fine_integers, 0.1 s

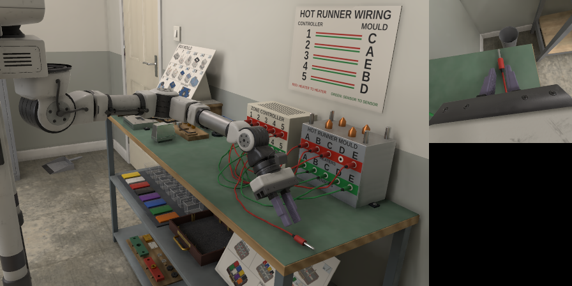R 713 -408 47, 7 -69 -72, -100 -10 -1, 21. Base. Camera 147 -995 505, 48 82 -32, 87 -50 3
71311,-40763,4681,18689,-16970,7614,2132,0,0,0

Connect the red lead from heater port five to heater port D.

71361,-42464,3181,18593,-17046,7575,2132,19,-1,0
